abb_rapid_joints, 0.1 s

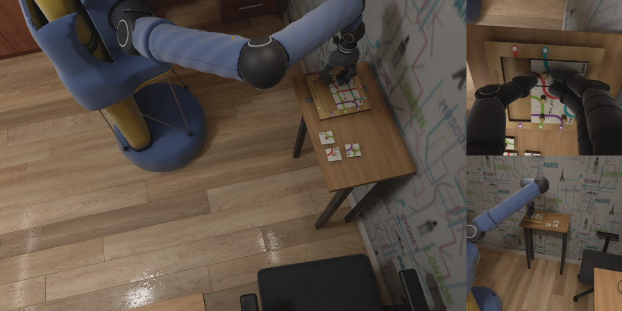R joints -35 123 25 103 -69 22 139, 684 -585 821, 0 0 -100, 97 -26 0, 18, tips 0 -22 176, 15 19 178, -15 18 177. Torso joints 456. Base. Camera 5 -1180 1994, 14 38 -91, 89 -45 -5
MoveAbsJ [-35.1,122.6,25.1,103.2,-69.5,21.8,139.0], vmax, fine, tool0;
g_MoveTo 18.0;
Set_thumb [0.0,-22.3,176.3];
Set_index [15.2,18.8,178.2];
Set_middle [-15.2,17.7,177.4];
Set_torso [455.7];
Set_base [0.0,0.0,0.0];

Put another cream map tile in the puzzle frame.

MoveAbsJ [-33.6,122.9,25.0,102.9,-70.7,22.9,138.3], vmax, fine, tool0;
g_MoveTo 16.9;
Set_thumb [0.0,-20.3,177.3];
Set_index [15.2,18.9,178.4];
Set_middle [-15.2,18.6,177.5];
Set_base [0.1,0.0,0.0];
